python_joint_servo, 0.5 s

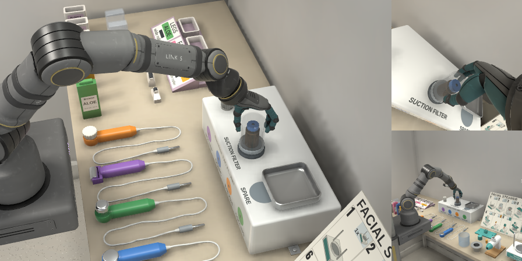R joints 33 35 43 97 -60 31 52, 589 1 73, -2 0 -100, 99 -15 -2, 49, tips 12 9 105, 18 71 105, 3 71 105. Torso joints 567. Base. Camera 248 -866 960, 17 70 -70, 97 -25 -1
arm.servo_j([0.573, 0.613, 0.748, 1.689, -1.049, 0.540, 0.911])
arm.gripper.move(0.049)
arm.move_thumb(0.012, 0.009, 0.105)
arm.move_index(0.018, 0.071, 0.105)
arm.move_middle(0.003, 0.071, 0.105)
torso.move(0.567)
base.move(0.000, 0.000, 0.000)

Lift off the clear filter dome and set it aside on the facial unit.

arm.servo_j([0.849, 1.289, 1.415, 1.193, -0.740, 1.123, -0.954])
arm.gripper.move(0.035)
arm.move_thumb(0.016, 0.037, 0.098)
arm.move_index(0.017, 0.051, 0.102)
arm.move_middle(0.004, 0.061, 0.103)
